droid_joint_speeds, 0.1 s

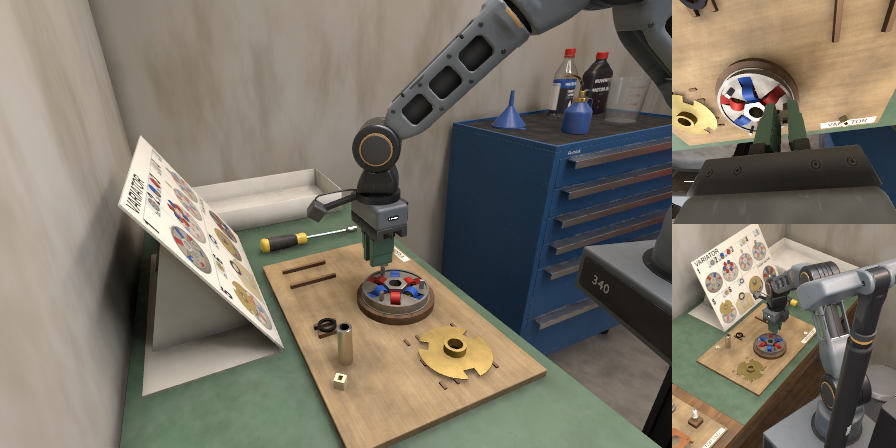R joints 16 36 98 0 46 -33, 523 -136 82, 1 0 -100, 29 -96 0, 13. Torso joints 531. Camera 632 417 403, -7 -90 -42, -99 10 -5

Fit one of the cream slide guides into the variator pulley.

[0.00, 0.02, 0.00, 0.00, -0.02, 0.00, 0.90, 0.000]
